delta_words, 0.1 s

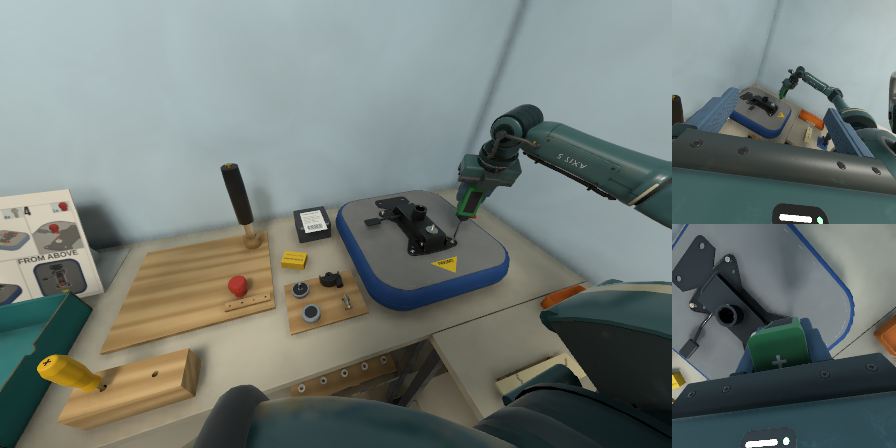R 358 317 508, 10 94 33, 97 -2 -26, 42. L -316 -11 166, 82 7 57, 57 -15 -80, 110. Base. Head -21 39. Camera 570, 0 63 78, 100 0 0

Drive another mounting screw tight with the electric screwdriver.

R up 5 ccw 1 close 8 L right 1 away 1
